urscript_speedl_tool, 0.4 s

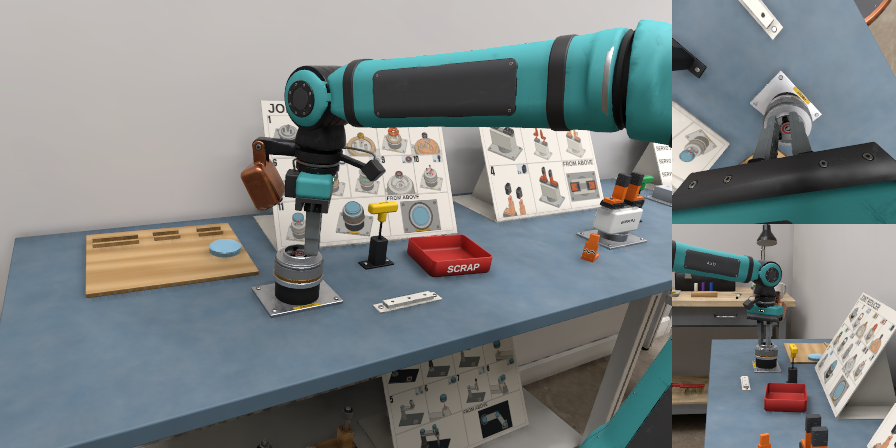R -12 312 691, 0 100 0, -7 0 -100, 16. Camera 1258, 3 37 93, 100 -8 0

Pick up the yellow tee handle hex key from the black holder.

speedl(in_tool([0.001, 0.001, -0.015, 0.00, 0.00, 0.00]), a=5)
rq_move(205)
